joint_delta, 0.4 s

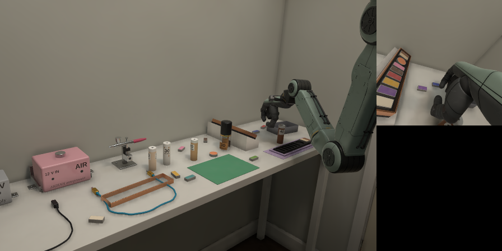R joints 44 6 117 5 -74 3, 508 -353 861, 23 -6 -97, 70 -69 20, 12, tips 22 34 128, 23 77 130, 8 52 90, -13 48 79. Torso joints 587. Base. Camera 14 966 1280, 55 -78 -31, -81 -58 3

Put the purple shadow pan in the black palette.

R537618306684439337499t500500500i500501500m500501500r500500500 B500500500
